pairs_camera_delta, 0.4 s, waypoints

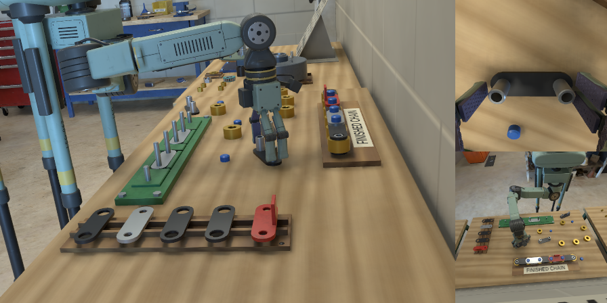R 83 -7 1074, 10 94 34, 28 30 -91, 109. Base. Camera 380, -9 -94 -33

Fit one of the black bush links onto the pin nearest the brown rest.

position x=+0 y=-1 z=+0 grip=-26 | base forward=+0 left=+0 turn_left=+0.0
